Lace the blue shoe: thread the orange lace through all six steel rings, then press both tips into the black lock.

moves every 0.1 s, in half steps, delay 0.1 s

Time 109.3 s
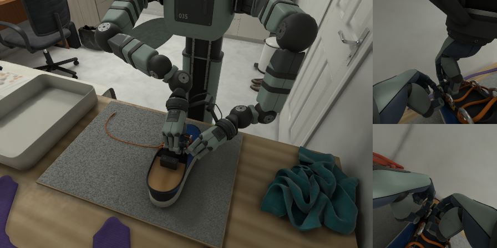C545 R500621342513590459469465412000t515531591i516544592m506537558r492535551e439576424 L503620340427561471526565571000t515469591i516457592m505463558r492466552e568552385

hold
Rt500501499i500498499
Rt500501500i500499500
Rt500499500i500501500
hold
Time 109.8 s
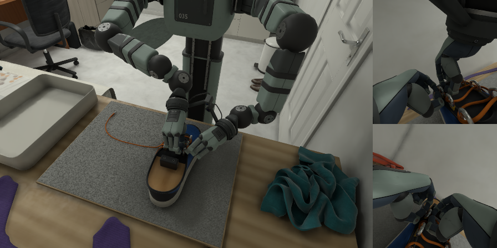C545 R500620342513590459469465412000t515530591i516544592m506537558r492535551e439576424 L503620340427561471526565571000t515469591i516458592m505463557r492465551e568552385

Rt500498500i500502500
Ri500502500
Rt500495500i500506500
Rt500495500i499507500m500500502r500499502
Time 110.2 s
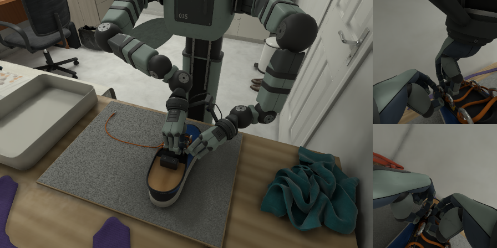C545 R500620342513590459469465412000t515529591i516546592m506537558r492535551e439576424 L503620340427561471526565571000t515469591i516458592m505463557r492465551e568552385

Rt500497500m500500503r500499503
Rm500500504r500499503
Rr500500502
hold
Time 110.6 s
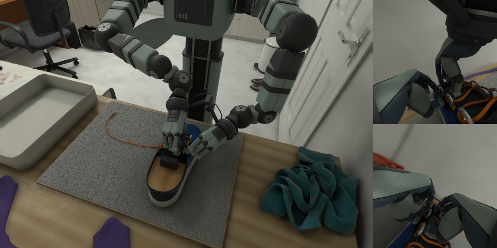C545 R500620342513590459469465412007t515525591i515553592m506537561r492534554e439576424 L503620340427561471526565571000t515469591i516458592m505463557r492465551e568552385

Rr500500501
hold
L501498502501498498500
L508496500502496494500
R499490502 L513494497503496490500
R499476504 L517494496504494486500
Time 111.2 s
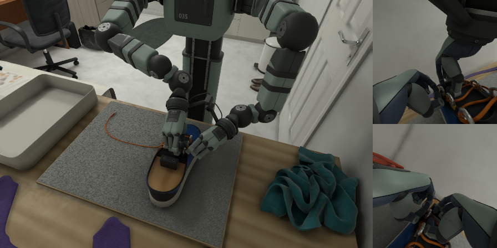C545 R500621342513590459469465412007t515525591i515553592m506537562r492534555e439576424 L504620340428563470526564572000t515469591i516458592m505463557r492465551e569551385

R503466503500498494500 L519494497504492485500
R511464499498494485500 L519492497502494486500
R519470497498492475500 L519490497501496488500
R524478496498492468500 L522488495499498489500
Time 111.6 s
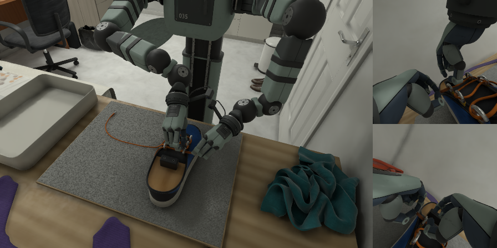C545 R500616342517590459469465411007t515525591i515553592m506537562r492534555e438575424 L508619339435570469528560575000t515469591i516458592m505463557r492465551e570543385

R528486495496490466500 L519486497498500491500
R528486495496490466500 L517484496498500493500
R524492494498490468500e496518509 L513478499498500493500
R522500493497492470500 L510476501
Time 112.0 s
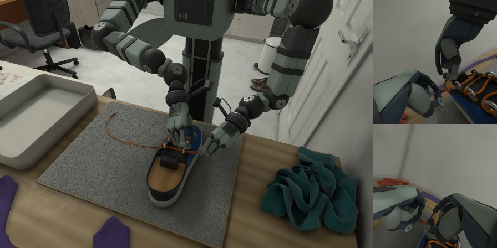C545 R507611341539583460468471410007t515525591i515553592m506537562r492534555e436576425 L513617337441574468532558575000t515469591i516458592m505463557r492465551e571538387

R516508496497494479500 L506480502499500498500
R507516498 L502486501
R502514499
R500508500
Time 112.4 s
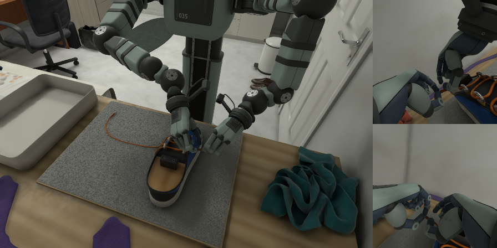C545 R512612339556573461467476408007t515525591i515553592m506537562r492534555e436580426 L515612337443575467533558574000t515469591i516458592m505463557r492465551e572533388

L499498504
hold
hold
hold
R499502504
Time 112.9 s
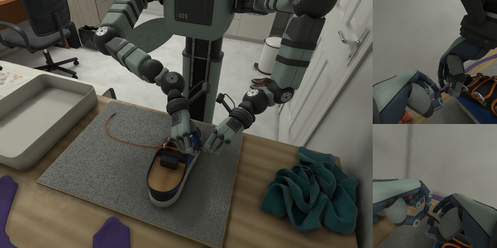C545 R512613339556573461467476408007t515525591i515553592m506537562r492534555e437580426 L515612337443575467533558574000t515469591i516458592m505463557r492465551e572533388

R497504503
R498504501
hold
hold
